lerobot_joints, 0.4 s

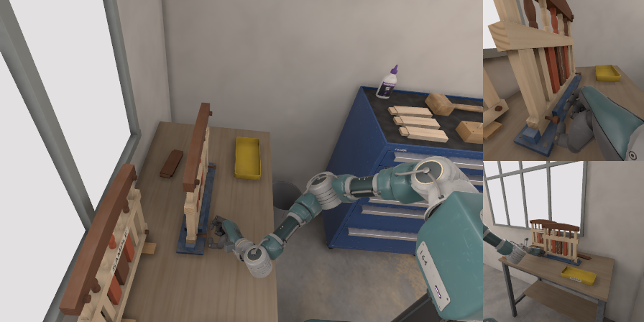R joints 35 31 -65 87 -22 -95 154, 608 -231 46, 74 -17 -65, 0 -97 25, 13, tips 17 27 106, 18 67 108, 7 43 74, -10 41 65, -21 39 59. Torso joints 754. Base. Camera 563 331 951, -4 -72 -70, -100 -3 9
{"j1.pos": 34.7, "j2.pos": 31.0, "j3.pos": -65.3, "j4.pos": 86.5, "j5.pos": -22.1, "j6.pos": -95.1, "j7.pos": 154.4, "grip.pos": 14, "thumb_x.pos": 17.2, "thumb_y.pos": 26.9, "thumb_z.pos": 106.3, "index_x.pos": 17.8, "index_y.pos": 66.7, "index_z.pos": 108.2, "middle_x.pos": 6.6, "middle_y.pos": 43.3, "middle_z.pos": 73.8, "ring_x.pos": -9.6, "ring_y.pos": 40.8, "ring_z.pos": 65.3, "little_x.pos": -21.5, "little_y.pos": 38.9, "little_z.pos": 59.4, "t1.pos": 753.9, "forward.pos": 0.0, "left.pos": 0.0, "turn_left.pos": 0.0}

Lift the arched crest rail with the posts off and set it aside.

{"j1.pos": 31.7, "j2.pos": 32.5, "j3.pos": -61.1, "j4.pos": 93.3, "j5.pos": -24.3, "j6.pos": -98.1, "j7.pos": 150.3, "grip.pos": 14, "thumb_x.pos": 17.2, "thumb_y.pos": 26.9, "thumb_z.pos": 106.3, "index_x.pos": 17.8, "index_y.pos": 66.6, "index_z.pos": 108.2, "middle_x.pos": 6.6, "middle_y.pos": 44.1, "middle_z.pos": 73.1, "ring_x.pos": -9.7, "ring_y.pos": 39.9, "ring_z.pos": 66.3, "little_x.pos": -20.8, "little_y.pos": 38.7, "little_z.pos": 59.5, "t1.pos": 753.9, "forward.pos": 0.0, "left.pos": -0.1, "turn_left.pos": 0.0}
